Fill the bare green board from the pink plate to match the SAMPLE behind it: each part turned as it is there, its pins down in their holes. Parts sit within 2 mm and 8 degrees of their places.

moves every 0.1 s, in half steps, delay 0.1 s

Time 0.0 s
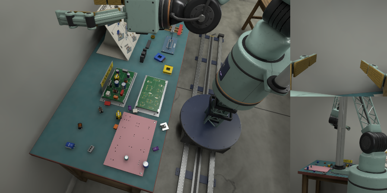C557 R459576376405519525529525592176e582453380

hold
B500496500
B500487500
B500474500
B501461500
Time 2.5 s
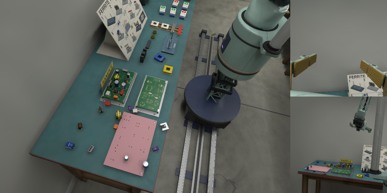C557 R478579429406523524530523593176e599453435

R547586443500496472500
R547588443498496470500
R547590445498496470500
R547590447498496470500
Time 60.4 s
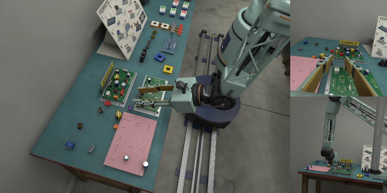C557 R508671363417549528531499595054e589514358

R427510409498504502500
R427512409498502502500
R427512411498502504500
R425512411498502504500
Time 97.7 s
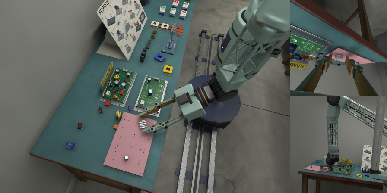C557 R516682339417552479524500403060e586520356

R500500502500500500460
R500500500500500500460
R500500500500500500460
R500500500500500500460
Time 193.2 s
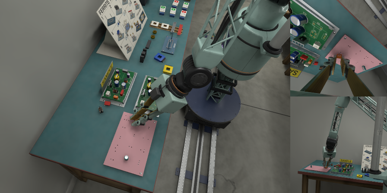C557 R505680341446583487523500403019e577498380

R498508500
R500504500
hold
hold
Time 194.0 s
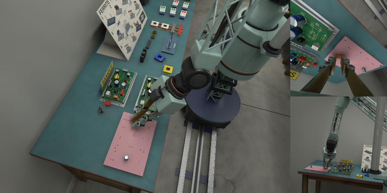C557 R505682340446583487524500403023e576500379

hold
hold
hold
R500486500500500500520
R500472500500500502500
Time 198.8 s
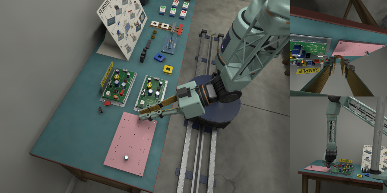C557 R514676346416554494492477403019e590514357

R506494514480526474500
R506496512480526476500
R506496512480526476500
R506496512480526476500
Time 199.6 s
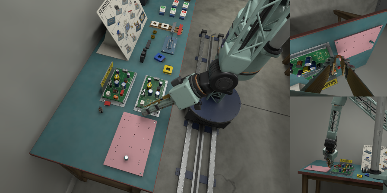C557 R517674351436577502449459424019e590496372

R504500514478526476500
R504498512478526476500
R504498514478526478500
R504500514478526478500
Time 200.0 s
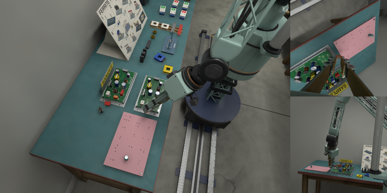C557 R518673353449586500430458443019e587490381

R504500514478526478500
R504498514478526478500
R504500514478526478500
R504502514478526478500
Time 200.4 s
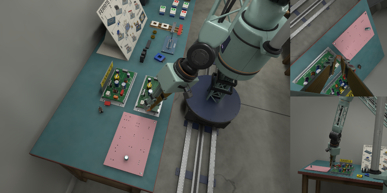C557 R519673356461592495415462464019e583486389

R504502514478526478500
R504502514478526478500
R504504516478526478500
R506504516478528478500
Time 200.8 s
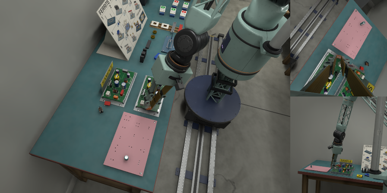C557 R520674359473595487405471487019e577484397

R506504516478528478500
R508506516480526478500
R504506514478526480500
R510512520480526478500
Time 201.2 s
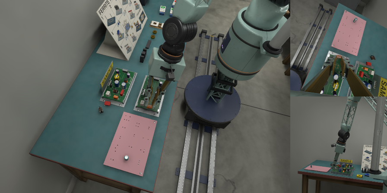C557 R522675362483596477402485509019e572483405

R500504512482524482500
R502508510486516486500
R504508506492510490500
R502506504496506494500
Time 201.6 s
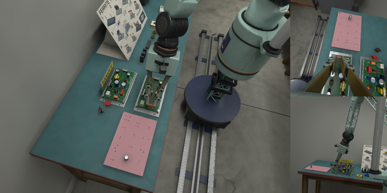C557 R522676364490594468403498525019e565485412

hold
hold
R500502500500500500500
hold
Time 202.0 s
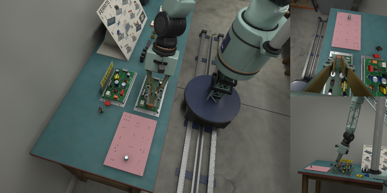C557 R522676364491594467404500527019e564486413

hold
hold
R500502500
R500506500
R500508500
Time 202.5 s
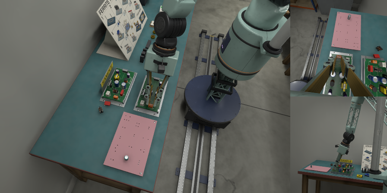C557 R522677364491594467404500527019e564486413

R500508500
R500508500
R500506500
R500504500
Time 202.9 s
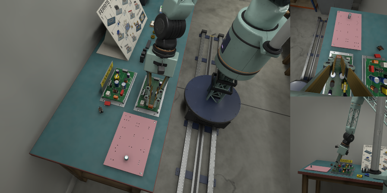C557 R522678364491594467404500527019e563487412

hold
hold
R500502500
R500504500500500500510
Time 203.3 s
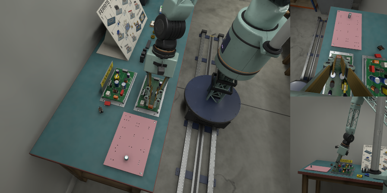C557 R522679364491594467404500527019e562488412

R500504500500500500507
hold
hold
hold
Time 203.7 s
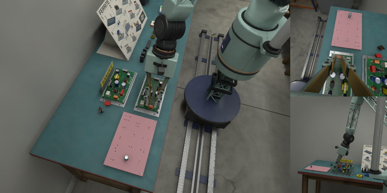C557 R522680364491594467404500527026e562488412

hold
R500488500
R496472500498500500527
R478454502496500500500
R454448503494500500500
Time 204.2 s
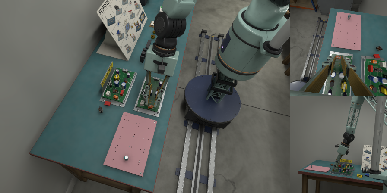C557 R521676364491594466404500527026e563486413

R428460503492498496500
R410480503494496494500
R398500503496494494500
R396504501500492496500
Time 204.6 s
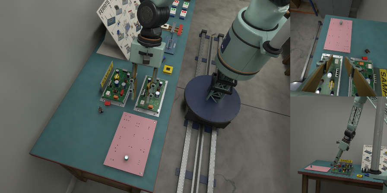C557 R506669365494593463403504525053e561485420

R398508501504492498500
R396516499508492500500
R402522497512492502500
R404528495516492504500
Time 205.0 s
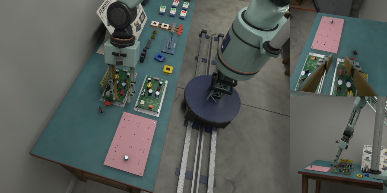C557 R485671366500594466402506519053e550495423

R422530495516494506500
R444530495514496506500
R470526496508498506500
R486518496
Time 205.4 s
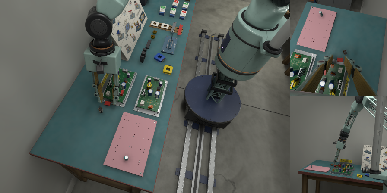C557 R471677365501597477401504515053e543506418

R498512498502500504500
hold
hold
hold
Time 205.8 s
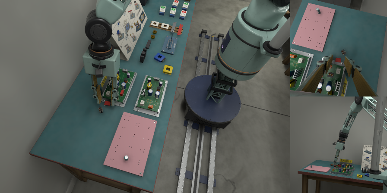C557 R470679365499598478401503514053e542509417

hold
hold
R500508500496500498484
R500516500492500498500
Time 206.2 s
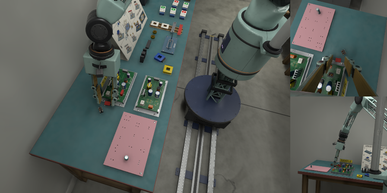C557 R470679365499598478401502515053e542509417

R500520502
R502516500
R502512500
R500512502
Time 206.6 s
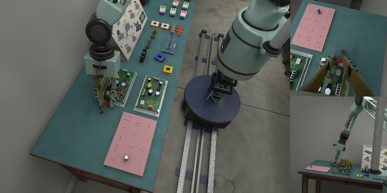C557 R470682365500597475401504514037e540511418

hold
hold
hold
R500500500500500500463
hold
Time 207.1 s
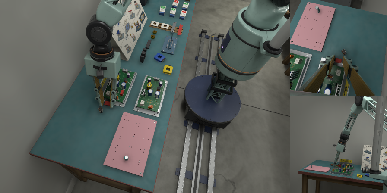C557 R470683365500597475401504514037e539511418

hold
hold
hold
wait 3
R500484500
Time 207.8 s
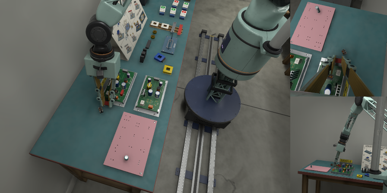C557 R470684365500597475401504514026e539512418

R504470496498502500500
R530462482490504500500
R557468461482508500500
R573478451478510502500
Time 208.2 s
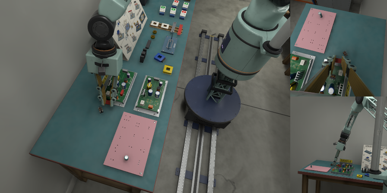C557 R474678363499596471401504516026e542507419

R575488449480510502500
R573500451484508500500
R573504449490508502500
R573506449494506504500
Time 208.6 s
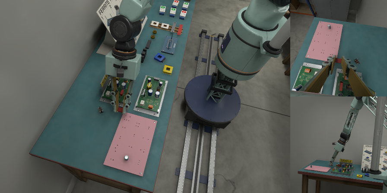C557 R489676352494591460403503523026e549500416

R567508455498506504500
R557512463500504504500
R542514471500502502500
R526516480
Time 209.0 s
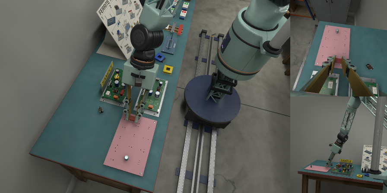C557 R502678344488590459404500527026e556497408

R514514492500500498500
R506514498
R500512502
R498510500
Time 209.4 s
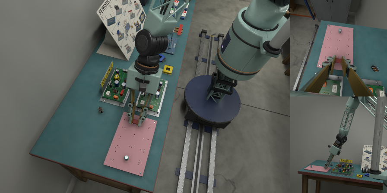C557 R504681342488591459404500527026e557498404

hold
R500502500
hold
hold
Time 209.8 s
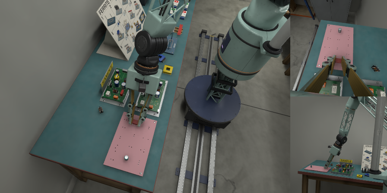C557 R504682342488590459404500527026e557499404

R500502500500500500510
hold
hold
hold
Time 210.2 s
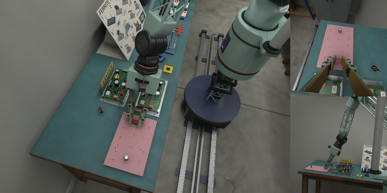C557 R504682342488590459404500527033e557499404

hold
hold
R500484500500500500507
R496470502
R476464508498490500500
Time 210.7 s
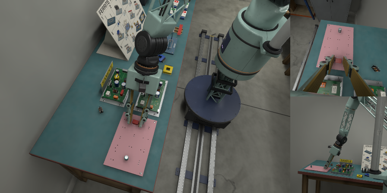C557 R504681342488590459404500527043e557498404

R452472515498478500500
R436482521500470498500
R436488523502468498500
R436496521506468498500
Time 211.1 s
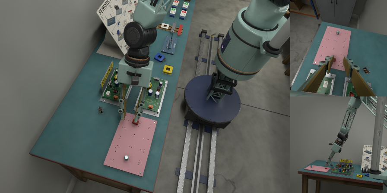C557 R496675344494590457401500515043e554497410

R436502521510468500500
R438502517516466504500
R440504517520468506500
R444504513522470508500
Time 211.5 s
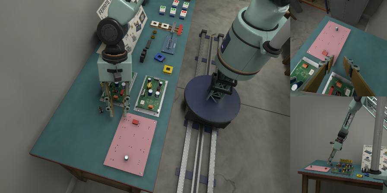C557 R483675349504593464400501491043e546505414

R450504511526474510500
R452506509528474512500
R456508507530476512500
R460512507528480512500
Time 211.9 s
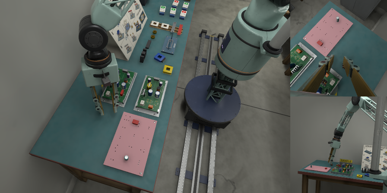C557 R472675352506598481404500471043e544512409

R470510504524484512500
R480508502516490510500
R490508498510494508500
R496506496506496504500
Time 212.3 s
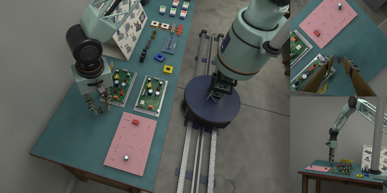C557 R465677353502600497408501460043e543518402

R500504498
R500504500502500502500
hold
hold
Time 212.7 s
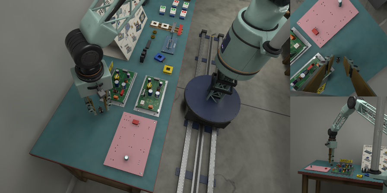C557 R465678353500600500409500459043e543520401

hold
R500510500
R500518500
R500522500
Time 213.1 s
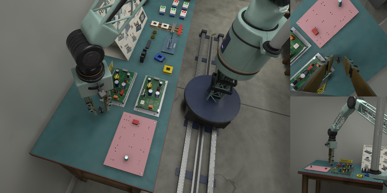C557 R465678353500600500409500459043e543520400

R500518500
R500512500
R500508502
hold
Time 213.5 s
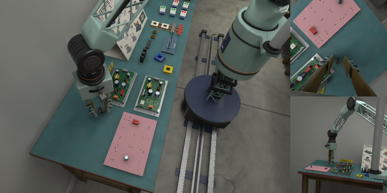C557 R465683353500600500409500459043e542522400

R500500500500498500460
R500500498500498500460
R500500500500500500460
R500500500500500500470
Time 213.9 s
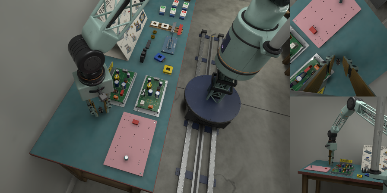C557 R465683353500600500409500458030e542522400

hold
hold
hold
hold
R502486500
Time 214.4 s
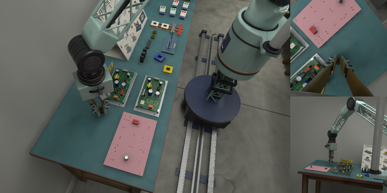C557 R465683353500600500409500458016e542522400

R506470502500498500500
R530456510500488500500
R558454515500476500500
R578462521500466498500
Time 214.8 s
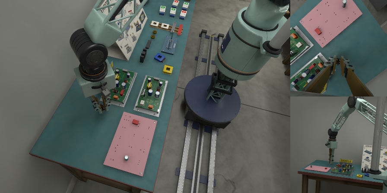C557 R469677354499600500412499453016e545517401

R586470523502464498500
R586484523504462496500
R588486521504462496500
R586490523502462496500
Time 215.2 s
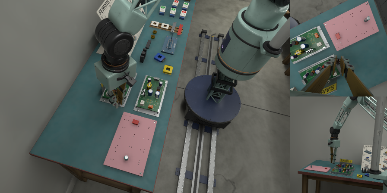C557 R486671359498600499427498432016e554502403

R584494523502464496500
R584498523502464496500
R586502521502462496500
R586508523502462496500
